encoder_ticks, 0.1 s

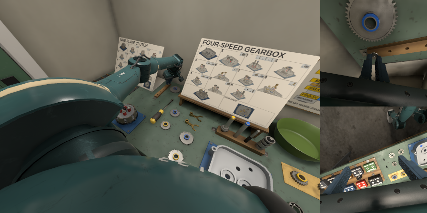R joints 119 -11 64 118 49 101 62, 191 -453 352, 0 0 -100, 0 100 0, 110. L joints 79 34 -94 32 -108 70 -107, 632 494 27, 13 35 -93, -94 35 0, 9. Torso joints 403. Base. Head 44 46. Camera 87 56 487, 50 48 -72, 69 -72 0
3404,1923,2775,3392,2607,3194,2754,110,2953,2438,983,2409,820,2844,831,9,403,0,0,2048,2548,2574

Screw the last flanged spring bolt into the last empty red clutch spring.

3404,1923,2775,3392,2607,3194,2754,110,2958,2445,982,2423,819,2851,836,0,403,0,0,2048,2548,2574
